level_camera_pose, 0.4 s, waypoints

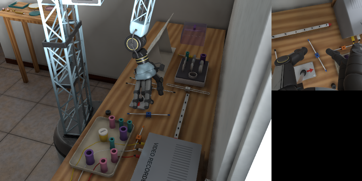R 95 795 996, 35 89 -30, -58 -5 -81, 62, tips 0 -43 176, 30 117 163, 0 41 178, -30 125 157. Camera 937, 0 61 79, 100 0 0
R524699499535589470442495419062t500500500i500500500m500500500r500500500

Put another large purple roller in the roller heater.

R496699473522588459418494444062t500499500i500504496m500499500
